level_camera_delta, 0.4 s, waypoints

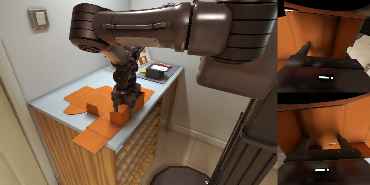R -32 498 734, 0 100 1, -87 0 49, 90. L -54 496 626, 4 100 -3, 87 -4 -49, 89. Base. Camera 513, 2 51 86, 100 -4 0

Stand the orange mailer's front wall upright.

R474476516497500496520 L497508501499500497501 B500500500
